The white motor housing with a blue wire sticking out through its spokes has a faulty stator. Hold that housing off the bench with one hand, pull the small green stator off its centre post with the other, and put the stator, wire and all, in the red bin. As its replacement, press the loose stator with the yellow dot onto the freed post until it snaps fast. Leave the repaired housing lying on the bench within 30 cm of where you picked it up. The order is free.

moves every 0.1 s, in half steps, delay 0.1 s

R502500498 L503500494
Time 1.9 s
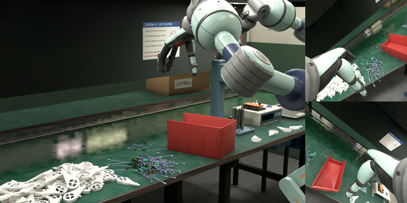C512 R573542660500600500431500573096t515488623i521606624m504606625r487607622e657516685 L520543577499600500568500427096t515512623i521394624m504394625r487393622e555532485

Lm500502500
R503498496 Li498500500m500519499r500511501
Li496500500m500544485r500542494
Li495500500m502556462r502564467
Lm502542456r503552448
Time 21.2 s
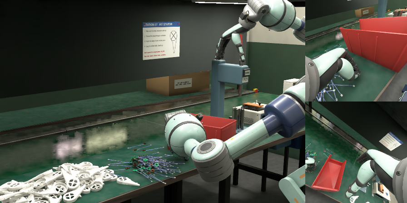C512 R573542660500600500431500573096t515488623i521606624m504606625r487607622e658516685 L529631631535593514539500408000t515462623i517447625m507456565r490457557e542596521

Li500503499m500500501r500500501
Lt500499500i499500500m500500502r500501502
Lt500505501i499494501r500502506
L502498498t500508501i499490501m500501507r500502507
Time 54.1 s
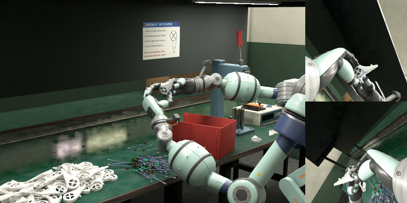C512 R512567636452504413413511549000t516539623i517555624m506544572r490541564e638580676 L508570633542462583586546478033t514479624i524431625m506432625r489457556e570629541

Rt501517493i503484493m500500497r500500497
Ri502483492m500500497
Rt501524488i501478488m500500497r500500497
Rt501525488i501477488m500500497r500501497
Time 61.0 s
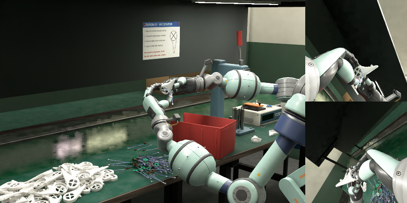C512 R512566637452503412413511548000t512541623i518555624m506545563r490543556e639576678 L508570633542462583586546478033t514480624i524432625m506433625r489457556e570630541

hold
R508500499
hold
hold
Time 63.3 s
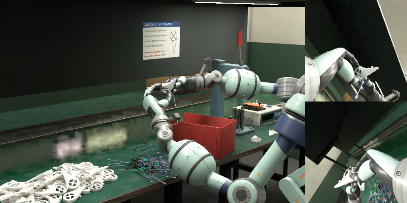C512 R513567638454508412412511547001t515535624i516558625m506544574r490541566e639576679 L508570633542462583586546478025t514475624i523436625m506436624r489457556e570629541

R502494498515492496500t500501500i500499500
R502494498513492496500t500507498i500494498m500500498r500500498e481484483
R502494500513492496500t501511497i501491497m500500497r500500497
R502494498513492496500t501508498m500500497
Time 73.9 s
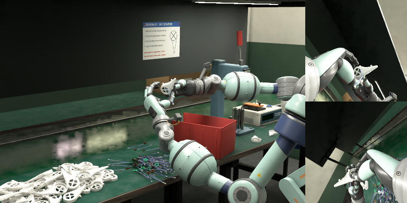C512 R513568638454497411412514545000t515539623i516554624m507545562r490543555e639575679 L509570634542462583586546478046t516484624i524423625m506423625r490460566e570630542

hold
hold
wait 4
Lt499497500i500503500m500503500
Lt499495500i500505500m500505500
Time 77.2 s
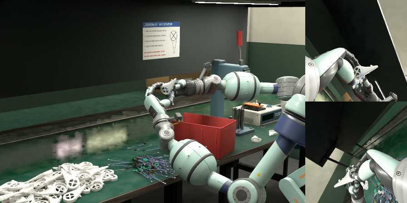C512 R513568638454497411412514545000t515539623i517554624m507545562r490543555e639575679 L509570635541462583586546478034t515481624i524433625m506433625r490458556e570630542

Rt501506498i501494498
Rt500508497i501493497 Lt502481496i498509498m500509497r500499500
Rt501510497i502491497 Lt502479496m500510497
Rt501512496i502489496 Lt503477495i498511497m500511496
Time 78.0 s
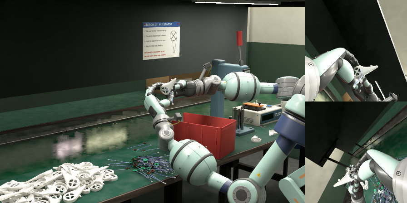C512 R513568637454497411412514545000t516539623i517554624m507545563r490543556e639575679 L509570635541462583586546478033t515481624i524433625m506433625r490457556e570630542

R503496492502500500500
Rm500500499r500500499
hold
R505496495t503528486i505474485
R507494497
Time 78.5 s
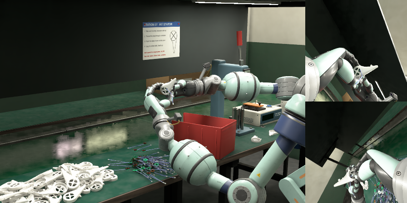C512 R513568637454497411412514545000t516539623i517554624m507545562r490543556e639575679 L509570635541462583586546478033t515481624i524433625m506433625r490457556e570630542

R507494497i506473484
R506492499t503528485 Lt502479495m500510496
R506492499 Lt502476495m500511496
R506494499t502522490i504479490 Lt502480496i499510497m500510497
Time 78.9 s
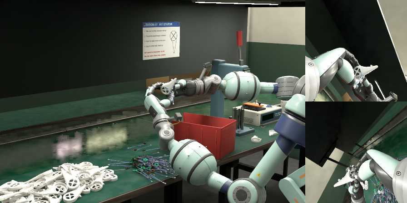C512 R513568638454497411412514545000t516539623i517554624m507545562r490543555e639574680 L510570635542462583586546478033t515481624i524433625m506433625r490457556e570630542

R506494499t501514494i502487494m500501499 Lt501483497i499508498m500508498
Rt501511496i502489496
hold
Rm500500501
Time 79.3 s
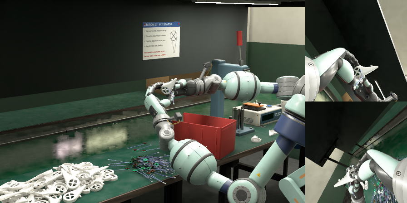C512 R513568638454497411412514545000t515539623i516554624m507546562r490543555e639574680 L510570635541462583586546478034t515482624i524433625m507433626r490457556e570630542

hold
hold
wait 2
R506494499 Lt502481496m499509496
Lt502479495i498510497m499510496
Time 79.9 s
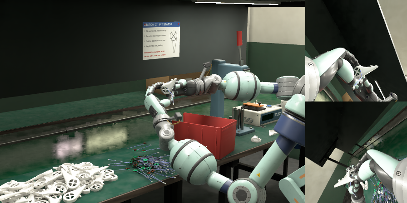C512 R513568638454497411412514545000t515539623i517554625m507546563r490543555e639574680 L510570635541462583586546478034t515481624i524433625m507433626r490457556e570630542

Rt501513495i502488494 Lt502477495i498511497m499511496
R506494499t502516493i503485492 Lt502476494i498512497m500511496
Rt502519492i503482491
Rt503522490i504478489m500499500
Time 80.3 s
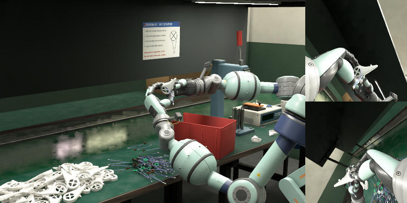C512 R513568638454497411412514545000t515540623i517554624m507546563r490543555e639574680 L510570635542462583586546478033t515481624i523433625m506433625r490457556e570630542

Rt502517493i501482492
Rt503519491i501481490 Lt501484497i499509498m500508497
Rt501495502i498505502m499499512r500497511
Rt501493502i499507502
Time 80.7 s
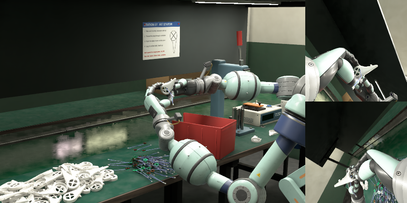C512 R513567639454497411412513545000t514543622i518551624m507545563r490543556e640574680 L509570635541462583586546478033t515481624i524433626m506433626r490457556e570630542

R505494497502504500500i499506502 Lt501483497
R507492497506508501500m500500502
R509490495508512503500i499501500
R511490496508514503500
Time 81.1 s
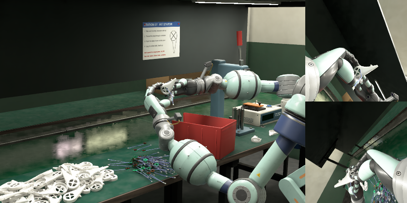C512 R514567639452498412413512547000t515536624i516558626m506544574r490540566e640572682 L509570635542462583586546478034t515481624i524433626m506433625r490457556e570630542

R509490495508512503500
R508490491506508503500
R508494491
hold
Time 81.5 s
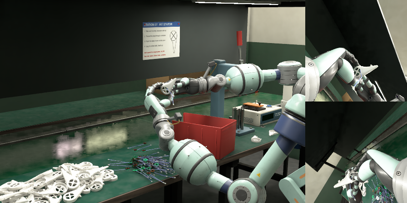C512 R514567639444501417417508556000t515536624i516557625m506543574r490540566e641557684 L509570635542462583586546478034t515481624i524433626m506433625r490457556e570630542

hold
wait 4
R506494489
hold
hold
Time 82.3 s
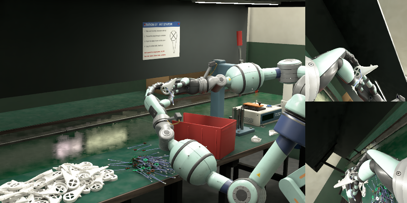C512 R514567640444501417417508555000t515536624i516557625m506543574r490540566e641557684 L509570635542462583586546478034t515481624i524433626m506433625r490457556e570630542

hold
R508496489
R508496487
R506496487
R505496485
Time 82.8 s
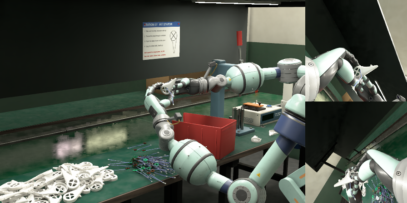C512 R514567639445501417417508555000t515536624i516557625m506543574r490540566e641557684 L509570635542462583586546478034t515481624i524433626m506433625r490457556e570630542

R505496485
R505496485
R504496487
hold
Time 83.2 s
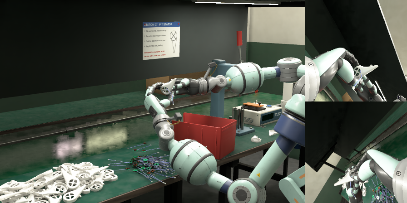C512 R514567638444501417417508555000t515536624i516557625m506543574r490540566e641556684 L509570635542462583586546478034t515481624i524433626m506433625r490457556e570630542

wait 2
R506494489
R504494488t499499501
R504494488
hold
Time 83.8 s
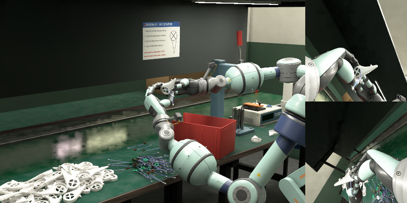C512 R513568637444501417417508555000t515537625i516557625m506543574r490540566e640557683 L509570635542462583586546478034t515481624i524433626m506433625r490457556e570630542

Rt499498500
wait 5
R506496489t499497501
R504498487
R505498485
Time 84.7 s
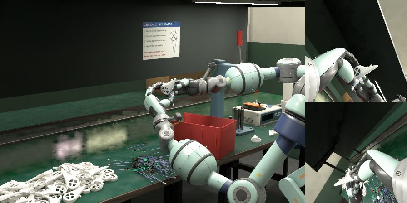C512 R513568637444501417417508555000t516536624i516557625m506543574r490540566e640557683 L509570635542462583586546478034t515482624i524433626m506433625r490457556e570630542

R505496485 Lt501481496i499509497
R505496485 Lt502478495i499510497m500510496
Rt498497500 Lt502476494i499511496
Lt502475494m499511496
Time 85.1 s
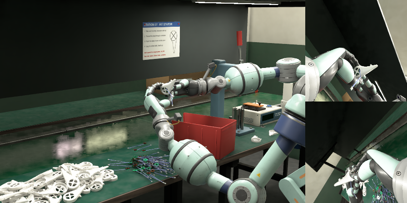C512 R513568637444501417417508555000t516537624i516557625m506543574r490540566e640556683 L509570634542462583586546478033t515481624i524433625m507433625r490457556e570630542

hold
Rt497496501
R504496487500498500500
R502498486498496500500
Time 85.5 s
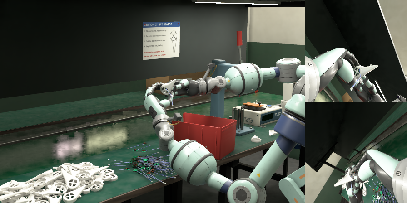C512 R513568637445501417417508555000t515537624i516557625m506543574r490540566e640557683 L509570634542462583586546478033t515481624i524433625m506433625r490457556e570630542

R502500486496494501500t497496501
R504500488496494501500i499501500
Rt497495501
R504498488
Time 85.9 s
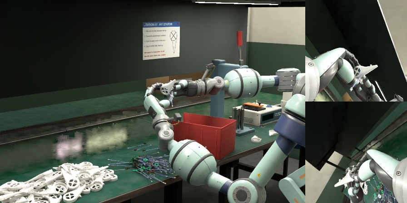C512 R513568637448498415415509552000t515536624i516557625m506543574r490540566e640566682 L509570634541462583586546478033t514481624i524433625m506433625r490457556e570630542

hold
Ri499502501
Rt499499501i500501501
Rt499503501i500497501
Rt500504500i501496500m500500501
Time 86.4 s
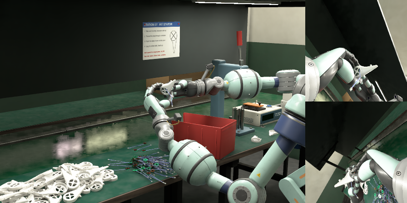C512 R513568637448498415415509552000t515536624i516557626m506543574r490540566e640568682 L509570634541462583586546478033t514481624i524433625m505433625r490457556e570630542

Rt500506500i501494500
Rt500509497i502490497r500500499
Rt501523491i504478490m500500497r500500497
Rt503534482i507466481
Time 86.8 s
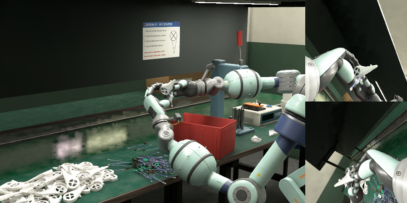C512 R513568637448498415415509552000t517540625i517553626m506543575r490540566e640568682 L509570634541462583586546478033t514481624i524433625m505433625r490457556e570630542

Rt504537479i508463477m500500497r500500497
Rm500500497r500500497
Rm500500497 Lt504476494i498512497
Rm500500497r500500497
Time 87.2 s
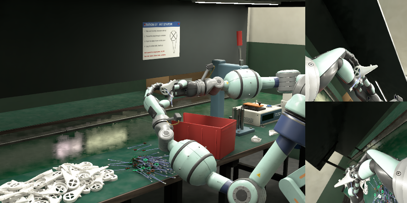C512 R513568637448498415415509552000t516540625i517552626m506543570r490540562e640568682 L509570634541462583586546478033t514481624i524433625m505433625r490457556e570630542

Rm500500497r500501497
hold
Rt504536481i508464478m500500498r500500498
R506496487t502528487i505472485m500500501r500499501
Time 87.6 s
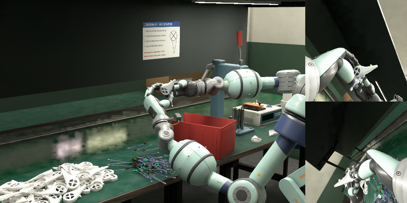C512 R513568637448498415415510552000t516540625i517552626m506544566r490541558e640568682 L509570634541462583586546478033t515481624i524433625m505433625r490457556e570630542

R506496489t500511495i502490495m500500505r500499505
R506496489t499498499i500503499m500500506r500499506
Rt498496500i499505500m500500506r500500506
Rt498496500i499505500
Rt497495501i498505501
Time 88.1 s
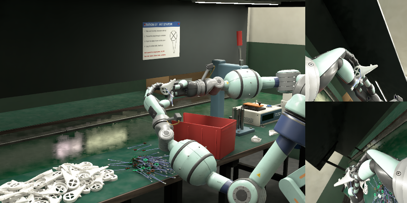C512 R513568637448498415415510552000t517539624i517554625m506543572r490540564e640567682 L509570634541462583586546478033t515481624i524433625m505433625r490457556e570630542

Ri499505501
Rt497495501i499505501
Rt497495501
Ri499504501
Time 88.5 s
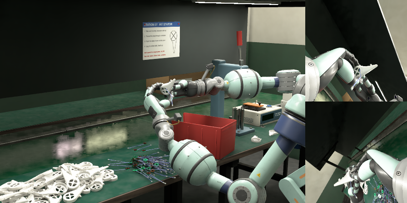C512 R513568637448498415415509552000t516538624i516557625m506543574r490540566e640568682 L509570634541462583586546478033t515481624i524433625m505433625r490457556e570630542

Rt498498500i500502500
R504498487t499505498i501495498m500500498r500500499
Rt500511496i502488496m500500497r500500497
Rt501516494i503483493m500500497
Rt501516494m500500497r500500497
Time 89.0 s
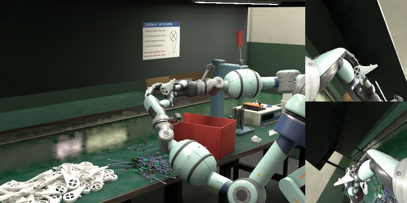C512 R513568637448498415415509552000t517539623i517555624m506544572r490540563e640568682 L509570634541462583586546478033t515481624i524433625m505433625r490457556e570630542

Rm500500497r500500497
Rt500515494i502486494m500500497
Rt500517493i502483493m500500497r500500497
Rt502528486i505473485m500500497r500501497
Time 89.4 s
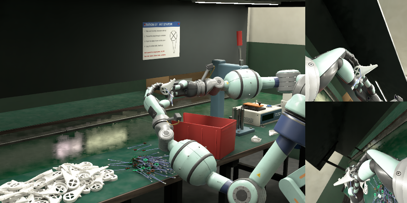C512 R513568637448498415415509552000t517540623i516555624m506544568r490540560e640568682 L509570634541462583586546478033t515481624i524433625m505433625r490457556e570630542

Rt503532483i506470482m500500497
Ri507470482m500500497r500501498
Rm500500497r500501498
Rm500501498
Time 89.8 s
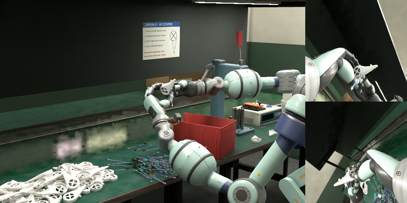C512 R513568637448498415415509552000t517540623i516554624m506544565r490542557e640567682 L509570634541462583586546478033t515481624i524433625m505433625r490457556e570630542

hold
R506496489m500501499r500501499
R507494493
R511492498
R512490502
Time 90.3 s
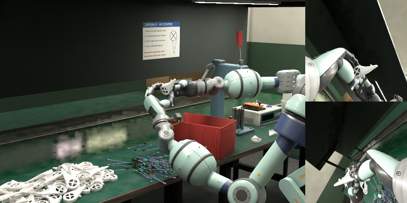C512 R513568637448498415415510552000t516540623i516554624m506545563r490543556e640567682 L509570635542462583586546478033t515481624i524433625m505433625r490457556e570630542

R513488506t503529485i506472484 Lt501479495i498511497m501509496
Rt502522490i504479489m500500499r500501499 Lt501481496i498510498m501508497
Rt502520491i504480490 Lt501479495i498511497m501509496
R507494495500500500500t501513495i502487495 Lt501483497i498509498m500508498
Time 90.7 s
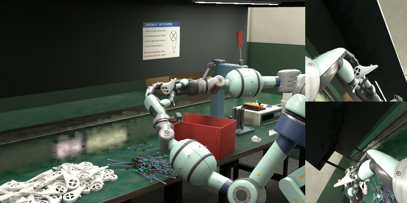C512 R514567639448498415415509552000t516540623i517554624m506545562r490544555e641567683 L509570635542462583586546478033t515481624i524433625m507433625r490457556e570630542

hold
Rr500500501
R505492493
Rt501512496i502489495
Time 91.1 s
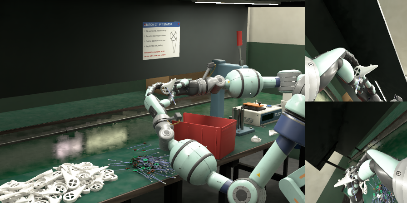C512 R514567639448498415415510552000t516540623i516554625m507545562r490544555e642568683 L509570635542462583586546478034t515481624i523433625m507433626r490457556e570630542

R507492495t501509496i502491496
R509492497t500508497i501493497
Rt500507498i501494498
Rt500506498i501495498
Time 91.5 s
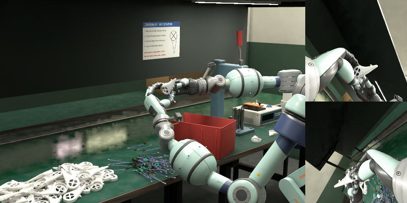C512 R514567640448498415415510552000t516540623i516554624m507545562r490544556e642568684 L509570635542462583586546478034t515481624i523433625m507433626r490457556e570630542

Rt500505498i501495498
Ri501496498
Rt500504498m500500501r500499500
Rt500504499
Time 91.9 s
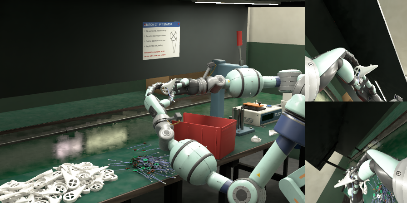C512 R514567640448498415415510552000t516540623i517555624m507545562r490544556e642568684 L509570635542462583586546478034t515481624i523433625m507433626r490457556e570630542

Ri500496499r500499501
hold
R509492497
R510490502t500503499m500499501
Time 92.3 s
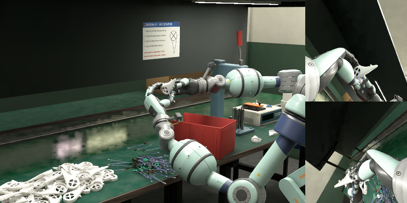C512 R515567640448498415415510552000t516540623i516555625m507545563r490543557e642568684 L509570635542462583586546478034t515481624i523433625m507433626r490457556e570630542

R513488508
R516488511
R516488513
R516486515
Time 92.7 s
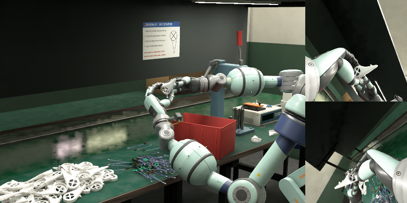C512 R517565643448498415415510552000t516540623i516555625m507544564r490543557e644568686 L509570635542462583586546478034t515481624i523433625m507433626r490457556e570630542

R515486517
R516486515 Lt502482496i499508498m499508497
R514486511
R513490508
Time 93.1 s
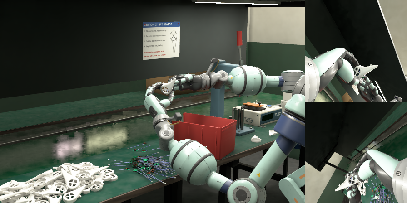C512 R519563648448498415415510552000t516540623i516555625m507544564r490543557e647569688 L509570635542462583586546478034t515481624i524433626m506433626r490457556e570630542

R511492506
R510492504
R506492499
hold
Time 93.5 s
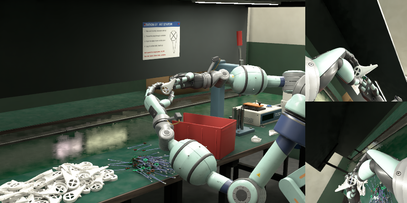C512 R520563650448498415415510552000t516540623i516555625m507544564r490543557e648569689 L509570635542462583586546478034t515481624i524432626m506433626r490457556e570630542

hold
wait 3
R503494496
R500492498
R500492502
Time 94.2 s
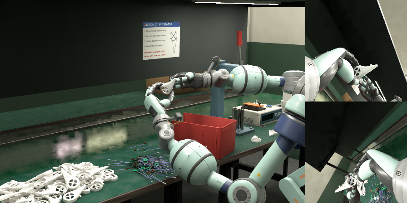C512 R519562650448498415415510552000t516540623i516555625m507544564r490543557e648570688 L509570635542462583586546478034t515481624i524432626m506433626r490457556e570630542

R500492502
R502492500
hold
hold
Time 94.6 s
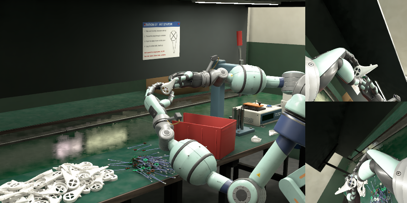C512 R519562651448498415415510552000t516540623i516555625m507544564r490543557e647570688 L509570635542462583586546478034t515481624i524432626m506433626r490457556e570630542

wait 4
R506496499 Lt500483497
R507494505
R509494508
R509494508
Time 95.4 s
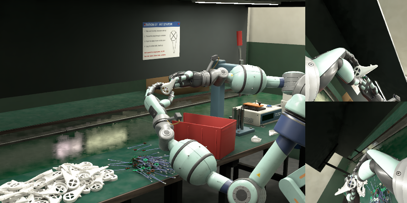C512 R519561653448498415415510552000t516540623i516555625m507544564r490543557e648571688 L509570635542462583586546478034t514481624i524433626m506433626r490457556e570630542

R509492506
R509492506
R509492508
R511490510
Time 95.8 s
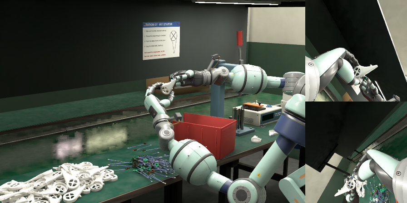C512 R520561655448498415415509552000t516540623i516555625m507544564r490543557e649571689 L509570635542462583586546478034t514481624i524433626m506433626r490457556e570630542

R512488512
R514488514
R514490514
R512490512
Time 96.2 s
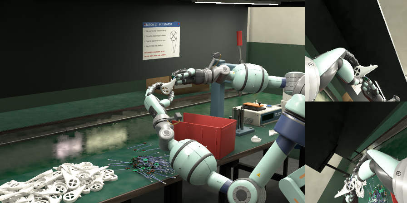C512 R522559659448498415415509552000t516540623i516555625m507544564r490543557e650571690 L509570635542462583586546478034t514481624i524433626m506433626r490457556e570630542

R509492506
hold
hold
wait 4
R513490508
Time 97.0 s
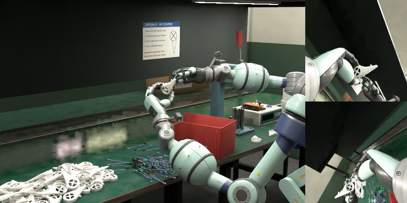C512 R523559661448498415415509552000t516540623i516555625m507544564r490543557e652572691 L509570635542462583586546478034t514481624i524433626m506433626r490457556e570630542

R521486522503502496500
R527488521513500492500
R531494509527498486500e512452514
R529500497531498483500
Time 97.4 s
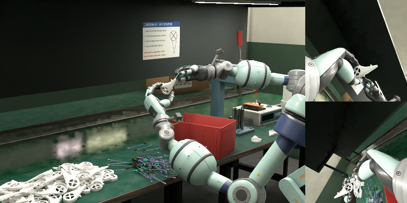C512 R526558664448503415415510552000t516540623i516555625m507544564r490543557e655568693 L509570635542462583586546478034t514481624i524433626m506433626r490457556e570630542

R526502490533500483500t500504499
R524508488534500481500t500503499
R522508488534498481500t500504499
R523508486532498481500t500506498i501494498m500501500
